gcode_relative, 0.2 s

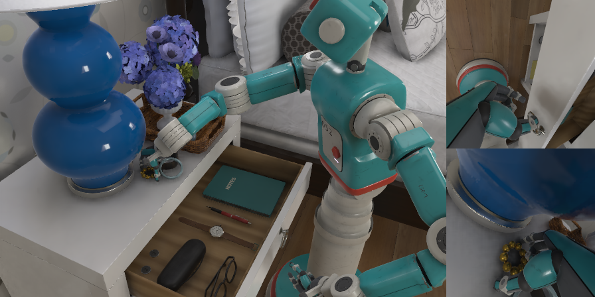R 516 -152 157, 15 5 -99, 42 -91 2, 40, tips 10 -3 82, 10 65 83, 4 29 49, -7 27 44, -15 25 40. L 270 183 72, 26 -97 0, 0 0 100, 14, tips 10 -14 82, 10 -48 83, 4 -29 49, -6 -27 43, -14 -26 39. Camera 585 650 812, -26 -76 -60, -95 32 0

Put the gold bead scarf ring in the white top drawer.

T1 G91 G1 X-0.6 Y-0.5 Z0.4 A0.0 B0.0 C0.0 S37.6
T1 M100 (thumb) -0.1 3.1 0.0
T1 M100 (index) 0.0 -3.0 0.0
T2 G91 G1 X0.0 Y0.0 Z0.0 A0.0 B0.0 C0.0 S14.1
